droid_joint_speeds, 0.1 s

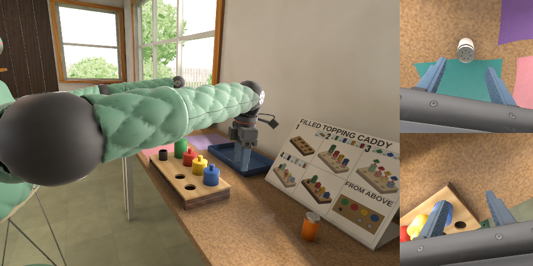R joints 108 32 -101 81 -75 91 -133, 902 -153 947, -1 0 -100, 0 -100 0, 62. L joints 99 75 -89 87 92 -100 11, 738 698 909, 0 0 -100, 0 -100 0, 65. Torso joints 455. Base. Camera 676 -787 1235, 14 95 -29, 99 -13 5

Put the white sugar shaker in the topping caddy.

[-0.08, -0.05, 0.01, -0.50, -0.06, 0.06, -0.44, 0.44, 0.00, 0.00, 0.00, 0.00, 0.00, 0.00, 0.00, 0.41, 0.000, 0.000, 0.000, 0.00]
